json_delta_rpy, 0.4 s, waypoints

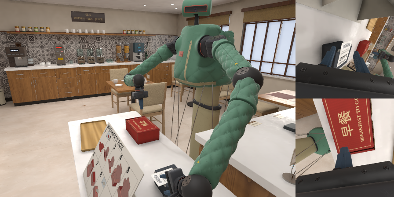R 537 12 1029, -2 17 -98, 100 -4 -3, 0. L 754 690 965, -2 -82 -57, -1 -57 82, 50. Base. Camera 1085 1182 1499, -44 -85 -29, -89 46 0

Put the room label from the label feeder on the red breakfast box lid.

{"right": {"position": {"x": 0.3, "y": 0.0, "z": -0.2}, "rotation": {"roll": -0.1, "pitch": 0.0, "yaw": 0.0}, "grip": 0.04}, "left": {"position": {"x": -4.3, "y": -50.5, "z": -33.5}, "rotation": {"roll": -0.2, "pitch": 0.2, "yaw": 0.4}, "grip": 0.38}, "base": {"forward": -0.1, "left": 0.0, "turn_left": 0.0}}
